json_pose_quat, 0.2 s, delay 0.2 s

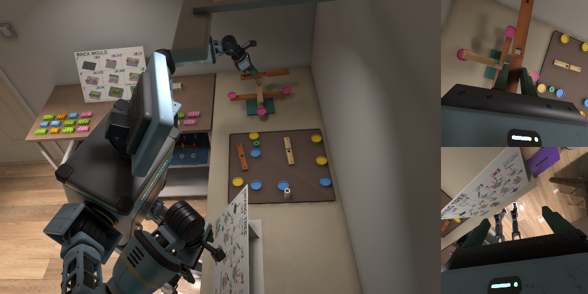R 431 -198 403, 0 0 -100, 0 -100 0, 110. L 235 784 258, 46 26 -85, 48 -88 -1, 25. Base. Camera 727 -471 1274, -35 56 -75, 91 39 -12
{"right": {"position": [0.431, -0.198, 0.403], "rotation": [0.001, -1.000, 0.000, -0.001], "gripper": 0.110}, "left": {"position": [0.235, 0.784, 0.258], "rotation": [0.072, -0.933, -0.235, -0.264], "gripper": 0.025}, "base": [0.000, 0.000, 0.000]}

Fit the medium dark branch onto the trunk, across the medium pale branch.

{"right": {"position": [0.431, -0.199, 0.403]}, "left": {"position": [0.210, 0.784, 0.251], "rotation": [0.060, -0.941, -0.196, -0.267], "gripper": 0.017}}
